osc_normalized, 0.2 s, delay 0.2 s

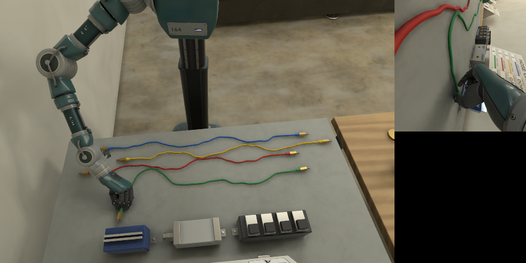R 626 -192 13, 73 3 -69, -3 100 1, 10, tips 15 29 124, 15 64 125, 6 44 74, -10 40 66, -21 39 59. Base. Camera 843 141 910, -53 -8 -85, -10 99 -4

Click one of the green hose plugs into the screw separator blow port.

[0.010, -0.005, 0.001, -0.001, -0.001, -0.048, 0.80, 0.000, 0.000, 0.000, 0.000, 0.000, 0.000, 0.000, 0.000, 0.000, 0.000, 0.000, 0.000, 0.000, 0.000, 0.000, 0.000, 0.000, 0.000]
